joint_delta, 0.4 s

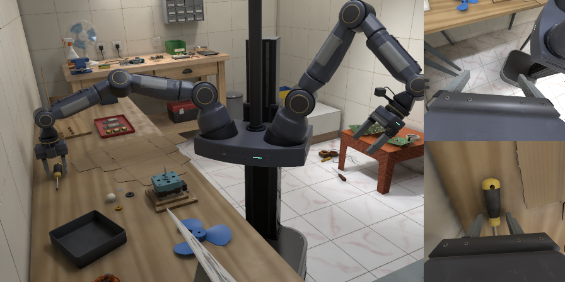R joints 57 60 32 37 -43 76 -78, 463 -671 25, 0 0 -100, -66 75 0, 52. L joints 90 10 30 104 16 78 -137, 262 425 178, 22 -61 -76, -94 -34 0, 110. Torso joints 499. Base. Camera 1400 376 640, -85 -35 -38, -36 93 -5

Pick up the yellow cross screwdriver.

R502508497503499488501500 B500500500
